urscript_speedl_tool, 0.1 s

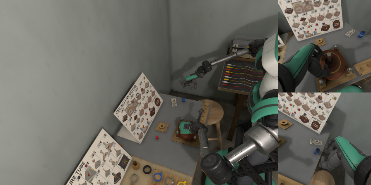R 225 1113 1123, -8 97 -22, -93 1 38, 17, tips 17 24 107, 17 70 108, 6 43 74, -10 40 66, -21 39 60. L 163 1148 802, 23 89 38, 91 -6 -41, 21, tips 17 -22 107, 17 -71 108, 6 -45 64, -10 -42 57, -22 -41 52. Base. Camera 1235, -9 70 71, 99 13 0

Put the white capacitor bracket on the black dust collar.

speedl(in_tool([0.040, 0.149, 0.138, -0.05, 0.09, 0.28]), a=5) # right
rq_move(210) # right
set_thumb([0.000, 0.000, 0.000]) # right
set_index([0.000, 0.000, 0.000]) # right
set_middle([0.000, 0.000, 0.000]) # right
set_ring([0.000, 0.000, 0.000]) # right
set_little([0.000, 0.000, 0.000]) # right
speedl(in_tool([-0.153, 0.018, -0.144, -0.12, -0.21, 0.38]), a=5) # left
rq_move(198) # left
set_thumb([0.000, 0.000, 0.000]) # left
set_index([0.000, 0.000, 0.000]) # left
set_middle([0.000, 0.003, 0.018]) # left
set_ring([0.000, 0.013, 0.027]) # left
set_little([0.004, 0.018, 0.011]) # left
set_base([0.000, 0.000, 0.00])
